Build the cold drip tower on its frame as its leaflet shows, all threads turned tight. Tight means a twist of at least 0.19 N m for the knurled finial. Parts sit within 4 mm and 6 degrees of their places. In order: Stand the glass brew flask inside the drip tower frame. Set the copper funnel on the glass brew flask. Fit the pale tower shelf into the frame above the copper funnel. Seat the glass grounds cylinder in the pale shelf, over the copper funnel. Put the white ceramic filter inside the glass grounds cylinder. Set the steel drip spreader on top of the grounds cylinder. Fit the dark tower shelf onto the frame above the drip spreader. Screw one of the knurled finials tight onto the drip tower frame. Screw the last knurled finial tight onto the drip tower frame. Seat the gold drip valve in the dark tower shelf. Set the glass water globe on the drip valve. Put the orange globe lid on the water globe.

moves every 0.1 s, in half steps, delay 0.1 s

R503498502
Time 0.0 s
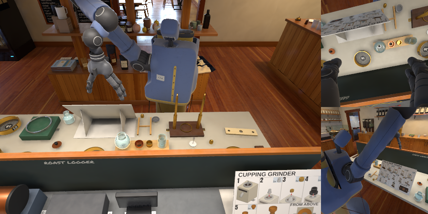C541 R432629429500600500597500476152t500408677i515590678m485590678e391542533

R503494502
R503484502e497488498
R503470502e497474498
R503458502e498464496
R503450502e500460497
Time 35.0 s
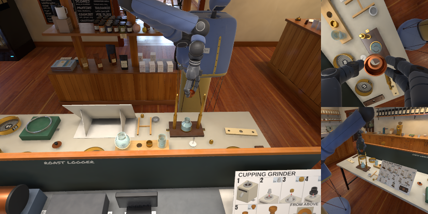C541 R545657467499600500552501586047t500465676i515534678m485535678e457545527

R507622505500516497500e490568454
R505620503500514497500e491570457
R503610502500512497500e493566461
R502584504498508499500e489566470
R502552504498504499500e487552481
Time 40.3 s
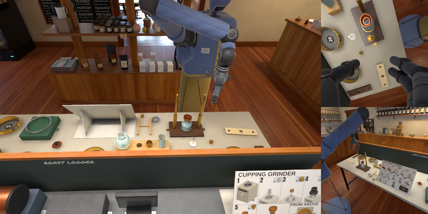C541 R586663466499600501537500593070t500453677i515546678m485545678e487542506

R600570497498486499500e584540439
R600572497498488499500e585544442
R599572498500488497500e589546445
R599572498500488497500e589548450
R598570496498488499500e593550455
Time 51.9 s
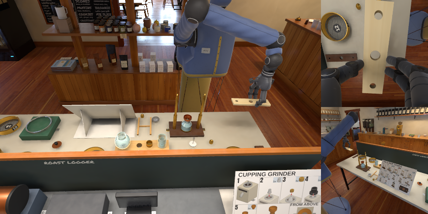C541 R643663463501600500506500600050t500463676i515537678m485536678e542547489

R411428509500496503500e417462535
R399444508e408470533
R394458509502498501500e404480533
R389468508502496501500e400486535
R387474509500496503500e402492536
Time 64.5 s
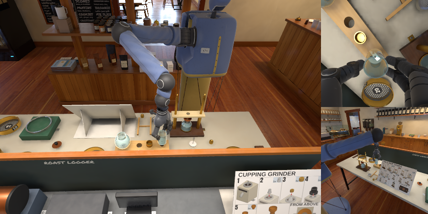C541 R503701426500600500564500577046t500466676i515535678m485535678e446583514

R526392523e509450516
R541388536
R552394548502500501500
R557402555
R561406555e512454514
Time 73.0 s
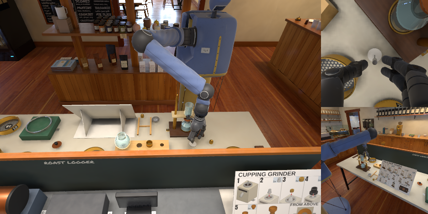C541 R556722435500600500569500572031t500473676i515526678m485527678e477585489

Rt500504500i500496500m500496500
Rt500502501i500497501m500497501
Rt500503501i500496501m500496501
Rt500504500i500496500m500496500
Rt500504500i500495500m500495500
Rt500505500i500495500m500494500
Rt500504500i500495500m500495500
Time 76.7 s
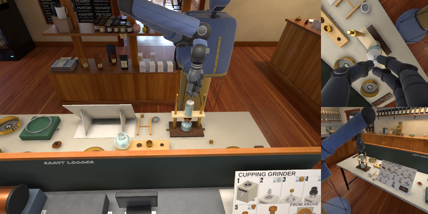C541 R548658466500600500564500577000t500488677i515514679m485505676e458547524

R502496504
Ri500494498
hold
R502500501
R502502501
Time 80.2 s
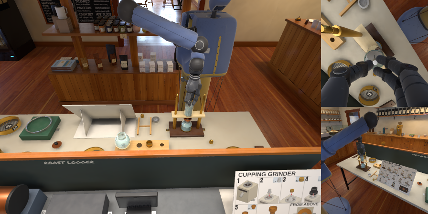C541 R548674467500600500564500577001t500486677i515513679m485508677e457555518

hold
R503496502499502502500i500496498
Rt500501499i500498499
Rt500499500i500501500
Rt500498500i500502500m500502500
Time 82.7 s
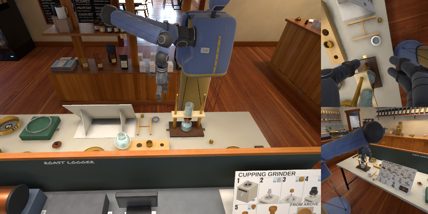C541 R500677487500600500525500597068t500454677i515545678m485544678e422570556

R466604518500484500500e471566517
R472606515500484500500e477564508
R480606511499486502500e484554499
R488598506499488502500e492542490
R497578505497490500500e493544493
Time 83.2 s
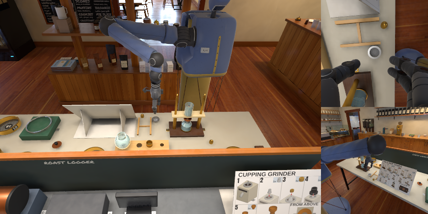C541 R492707490500600501510499599068t500454677i515545678m485544678e415587558

R500554503497494500500e490548498
R500526503e490538503
R502508501e494518505
hold
hold
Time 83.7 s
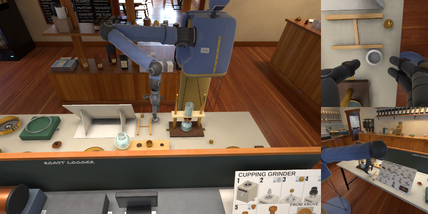C541 R491718490499600500506500600068t500454677i515545678m485544678e415595556

R503496502
hold
hold
R503496502
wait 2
R502518501e496522499
R502542501e493540495
R502552501
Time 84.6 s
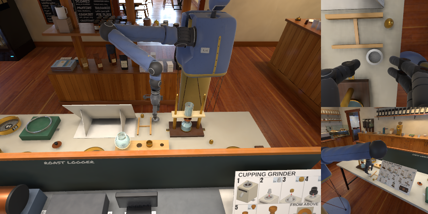C541 R491720490499600500506500600068t500454677i515545678m485544678e415596555

R502550501e499532492
R502544501e494538498
R502534501e493540503
R502518501e494526505
hold
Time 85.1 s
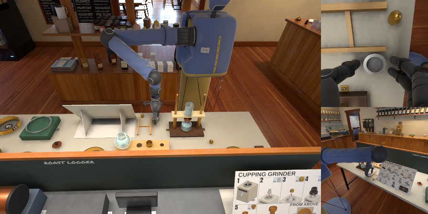C541 R491733490499600500506500600068t500454677i515545678m485544678e414605552

hold
hold
Rt500503500i500496500m500497500
Rt500505500i500495500m500495500
Rt500505500i500495500m500495500
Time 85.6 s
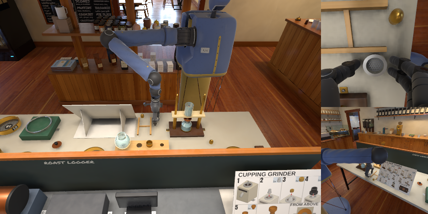C541 R491734490500600500506500600066t500455677i515543678m485543678e414606552

Rt500505500i500495500m500495500
Rt500505500i500494500m500495500
Rt500505500i500494500m500495500
Rt500505500i500494500m500495500
Rt500505500i500494500m500495500
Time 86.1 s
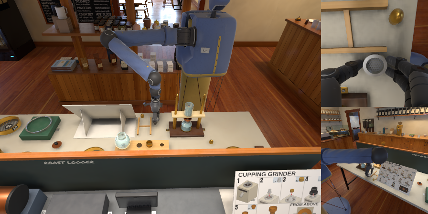C541 R491734490500600500506500600051t500462677i515536679m485536678e414606552

Rt500503499i500497499m500498499
Rt500511497i500492498m500493498
Rt500518495i500487496m500487497
Rt500521494i500484496m500485496
R502494504i500484496m500484496
R502470504t500520494i500484496e495508514
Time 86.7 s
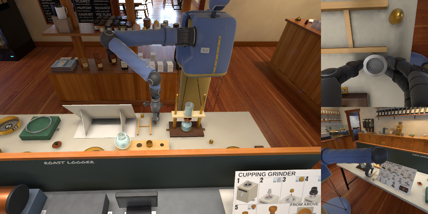C541 R491734490500600500506500600047t500465676i515534678m485534678e414606552

R502440501500504500500e491500523
R502408501500510500500e492486526
R503386502500512500500
R503398502502512501500
R502420501502510501500
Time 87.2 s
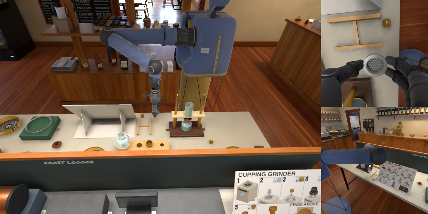C541 R491713490500600499513501599047t500465676i515534678m485534678e412604558

R502428501502510501500e496480512
R503432502502510501500e500466510
R507434500502508501500e503458507
R507436500502508501500e508450506
R507436500500508500500e506450512
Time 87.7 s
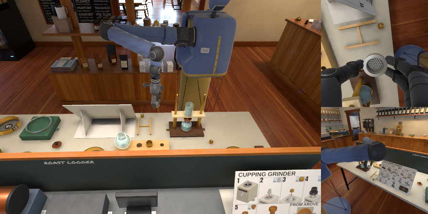C541 R492694490500600500522500598047t500465676i515534678m485534678e412596560

R511430498500508500500e510446510
R522410493502512501500e521426498
R535392488502514501500e531414490
R551388482500516500500e540414481
R565394477500516500500e545420470
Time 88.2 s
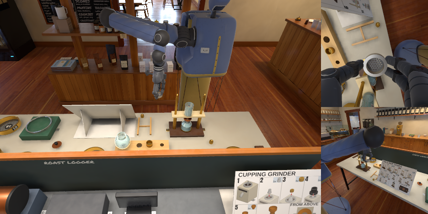C541 R498670488500600499533501594047t500465676i515534678m485534678e418575560

R577406471501516498500e556422459
R585418466501516498500e562426453
R594428463500516500500e567432447
R600440462500516500500e572438443
R606458460501516498500e575448438
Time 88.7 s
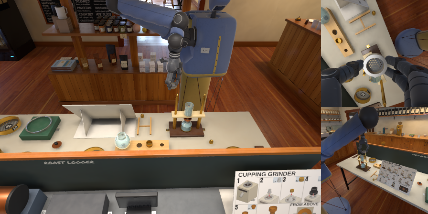C541 R521647478499600500548501588047t500465676i515534678m485534678e436552548

R606484460500516497500e571466433
R594530463498514499500e559496426
R571572472498514499500e540522428
R541594483500516497500e517542441
R519594494500514497500e498550457
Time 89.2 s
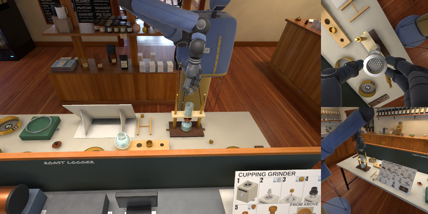C541 R545654468499600501560500580047t500465676i515534678m485534678e456543528

R506572502e489544473
R500542503497502498500e486530488
R502522504
R502508504
hold
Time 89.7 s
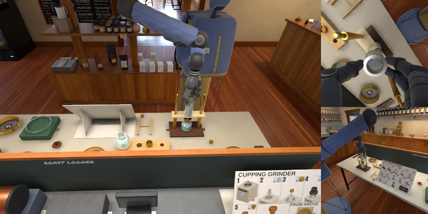C541 R547669468500600500564500577047t500465676i515534678m485534678e457551521

hold
hold
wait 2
R500498503
hold
hold
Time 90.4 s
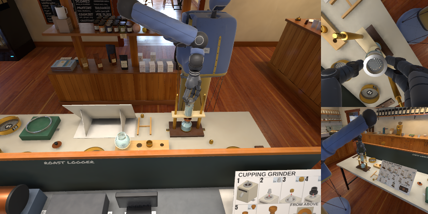C541 R546669468500600500564500577047t500465676i515534678m485534678e456552521

hold
R502500501
R502504501
R500506503
R500508503
R503508502
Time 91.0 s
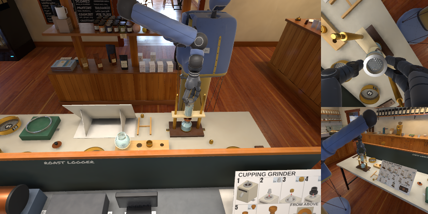C541 R546671468500600500564500577047t500465676i515534678m485534678e456552521

R503506502
R503506502
R502506504
R500506503
R502506501
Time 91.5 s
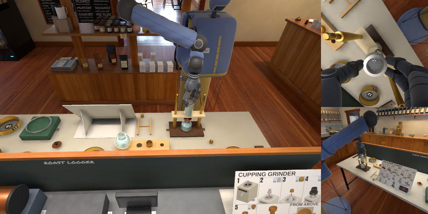C541 R546673468500600500564500577047t500465676i515534678m485534678e456554520

R503506502
R502508504
R500506503
R502502501
R503500502
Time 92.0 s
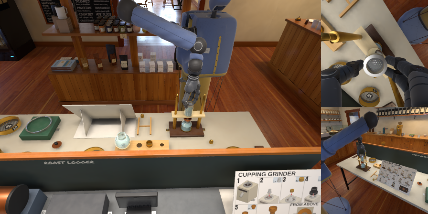C541 R546676468500600500564500577047t500465676i515534678m485534678e456555519

hold
hold
Rt500518495i500485496m500486497
R500498503500502500500t500508499i500493499m500494499
Rt500499500i500501500m500501500
R502494501t500498500i500502500m500502500
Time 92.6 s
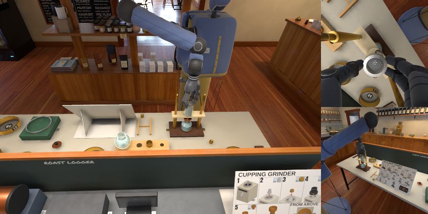C541 R546676468500600500565500576048t500464677i515534678m485535678e456556519

R503470502t500497500i500503500m500503500e502486511
R503440502t500497500i500504500m500504500e502472521
R506410502500506500500t500491500i500510500m500509500e503462527
R514394498500514500500e512456525
R534394487502516501500i500506500e531452512
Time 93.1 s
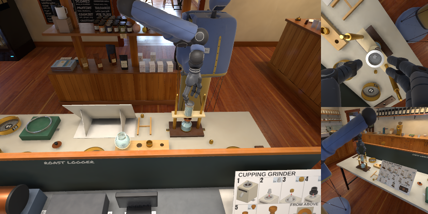C541 R547661467500600500567500574062t500457677i515541678m485541678e456549523

R554410475502516501500e553456491
R579450460500516503500e571470462
R595494452499516502500e584488439
R599530449500516500500e582510428
R595550452500516500500e579524426
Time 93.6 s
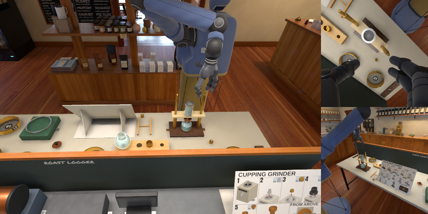C541 R566648457499600500578500562069t500453677i515545678m485545678e473539517

R590558455498516499500e576532429
R589560457498518499500e574538432
R589562457498518499500e577542432
R590564455498516499500e579546436
R590564455498516499500e580548441
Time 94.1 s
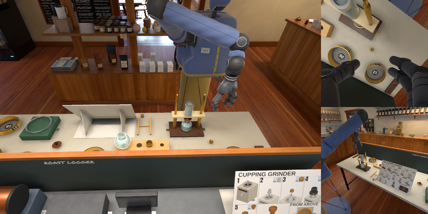C541 R590664444499600501587500548069t500453677i515545678m485545678e497546498

R589564457498516499500e582552445
R588564454497516498500e583554448
R588564454497516498500
R590564455498516499500
R590564455497516500500
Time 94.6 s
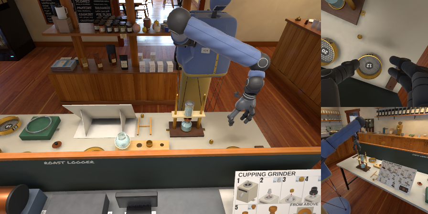C541 R615682431500600501594500534069t500453677i515545678m485545678e522559484

R590564455496516499500e596560467
R587562456497516498500
R587562456498516499500
R588566454497518500500
R588566454497518500500
